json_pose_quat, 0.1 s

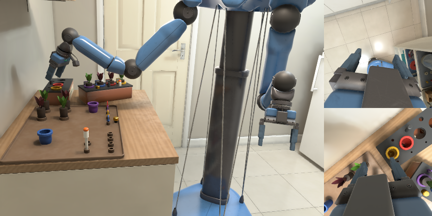R 365 -771 164, 7 -46 -89, -99 -16 0, 68. L 410 273 77, 37 7 -93, 17 -98 -1, 94. Base. Camera 1378 248 495, -87 -37 -33, -41 91 5
{"right": {"position": [0.365, -0.771, 0.164], "rotation": [0.157, 0.740, -0.628, 0.181], "gripper": 0.068}, "left": {"position": [0.410, 0.273, 0.077], "rotation": [0.020, -0.978, -0.084, -0.190], "gripper": 0.094}, "base": [0.000, 0.000, 0.000]}

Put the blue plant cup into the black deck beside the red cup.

{"right": {"position": [0.407, -0.739, 0.174], "rotation": [0.145, 0.754, -0.617, 0.173]}}
